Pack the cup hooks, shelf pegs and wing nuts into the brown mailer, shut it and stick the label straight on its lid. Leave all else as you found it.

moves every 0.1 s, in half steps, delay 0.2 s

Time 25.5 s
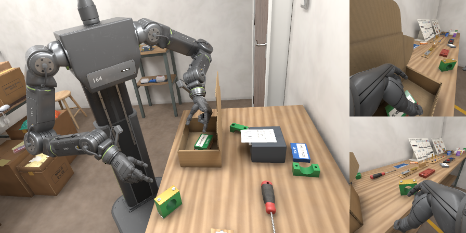C530 R456626387567571522531500405042t513502604i513576605m505537562r492534556l483533550e350607429 L499609427447576461435494576046t513501604i513420606m505464562r492466555l482467550e525572536

L488338447483528526500
L509340447485516522500
L532344447489502518500
L565366452495484512500
L601396459502464503500
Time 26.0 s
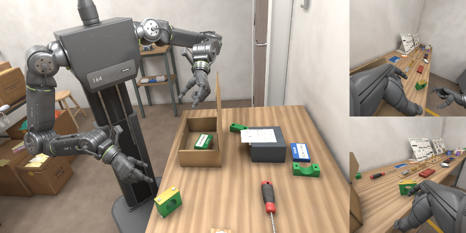C530 R456626387567571522531500405042t513502604i513576605m505537562r492534556l483533550e350607430 L499576416429560464450493586046t513501604i513420606m505464562r492466555l482467550e534565524

L628438471506448494500
L646480482509438488500
L654518491509436483500
L652546497510436481500
L647568500510442481500
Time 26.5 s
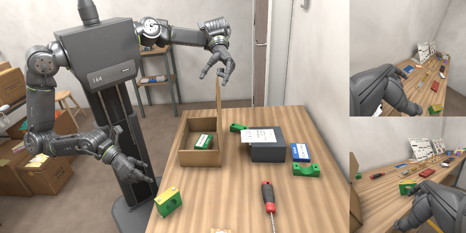C530 R456626387567571522531500405042t513502604i513576605m505537562r492534556l483533550e350607430 L522563409443563447427492568046t513501604i513420606m505464562r492466555l482467550e536561519

L640586504510448481500
L635598506509458483500e492524498
L629606509506470487500
L626614511505482493500
L620622513
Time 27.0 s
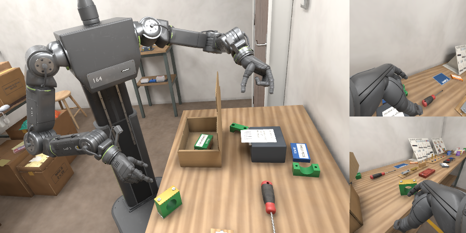C530 R456626387567571522531500405042t513502604i513576605m505537562r492534556l483533550e350607430 L556581408475572435406499535046t513501604i513420606m505464562r492466555l482467550e535565519

L616628515
L610634516
L600636519
L589634523
L569622525
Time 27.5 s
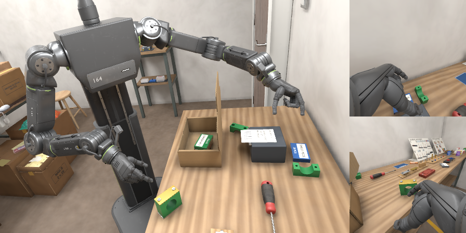C530 R456626387567571522531500405042t513502604i513576605m505537562r492534556l483533550e350608430 L581607410477573435405499532046t513501604i513420606m505464562r492466555l482467550e533572513

L548604523
L527576519
L511544515501498497500
hold
hold
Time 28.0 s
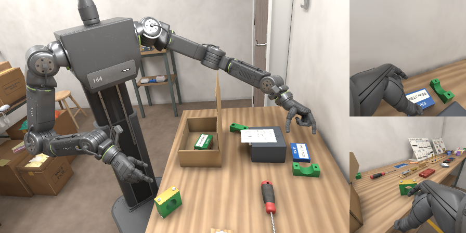C530 R456626387567571522531500405042t513502604i513576605m505537562r492534556l483533550e350608430 L591627414478573435405499532046t513501604i513420606m505464562r492466555l482467550e531577505

hold
hold
L494514490
L491530480500498500500
L489550476
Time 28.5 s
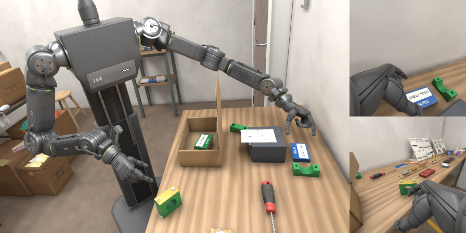C530 R456626387567571522531500405042t513502604i513576605m505537562r492534556l483533550e350607430 L591628414478573435405500531046t513501604i513420606m505464562r492466555l482467550e530578505

L491560480t500497500i500502500
L491560489t500495500i500504500
L495548496
L496530500501498497500t500495500i500504500
Lt500495500i500504500
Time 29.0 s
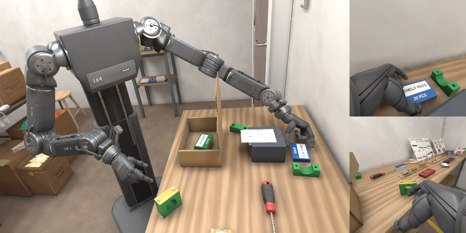C530 R456626387567571522531500405042t513502604i513576605m505537562r492534556l483533550e350608430 L590640411479573435405500531041t513497604i513424606m505464562r492466555l482467550e527583496

Li500504500
L498498501t500496500i500504500
Li500504500
Lt500501500i500504500
Lt499500500i500500499
R497492486 L499482498497500499500t500493500i500505500m500500499
